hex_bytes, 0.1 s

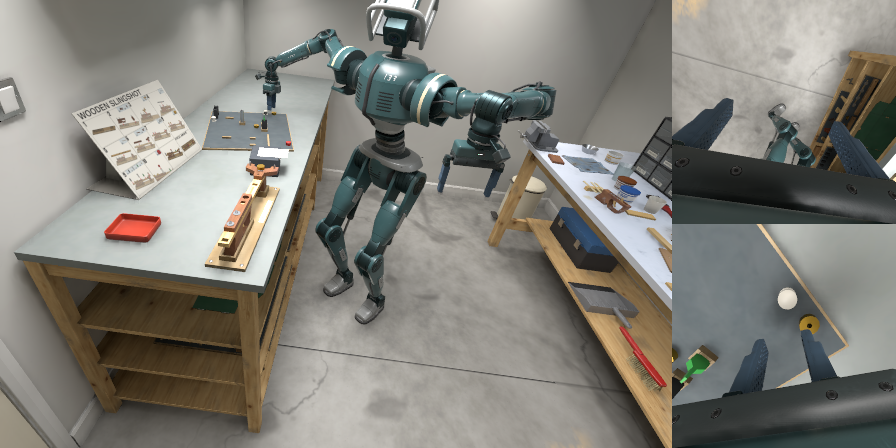R -272 627 1863, -1 100 -2, 28 2 96, 39. L 372 422 783, 1 100 0, -100 1 4, 110. Base. Camera 690, 6 58 81, 99 -10 0

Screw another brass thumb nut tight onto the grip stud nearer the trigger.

82886A82A800800800A4F800800800800800800000800800800
